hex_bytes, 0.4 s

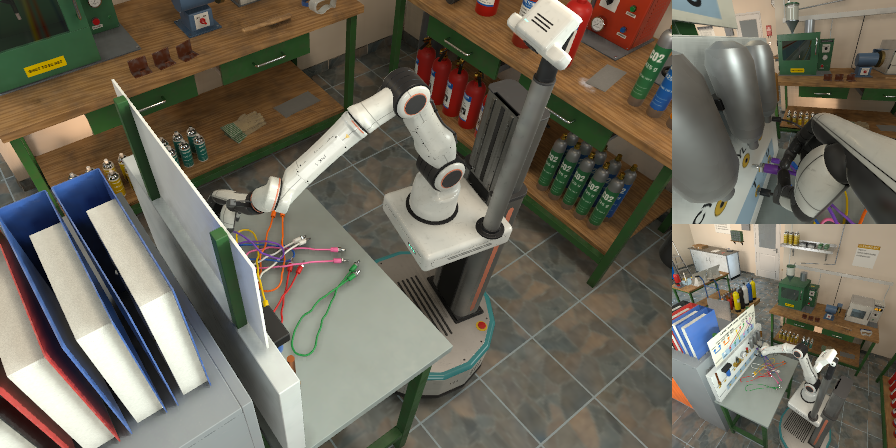R -351 1222 980, -51 80 -31, -52 0 85, 0, tips 23 54 155, 27 73 157, 9 64 89, -14 61 80, -31 59 72. Base. Camera 1409, 1 77 64, 100 -1 0

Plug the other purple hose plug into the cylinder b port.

8077FE7FD800800800FFF7FA7B18307EF84A8338007FF7F3800800800800800800800800800
